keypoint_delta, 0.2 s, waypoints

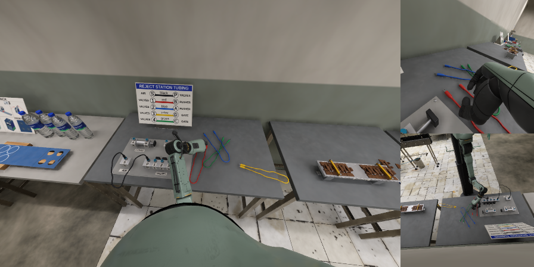R -17 733 535, 0 91 41, 97 -10 23, 11, tips 22 35 129, 23 78 130, 8 53 89, -14 48 79. Base. Head -15 48. Camera 799, 0 74 67, 100 0 0

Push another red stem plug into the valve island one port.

R490511501504499507515502493t500500500i500500500m500500500r500500500 B500500500
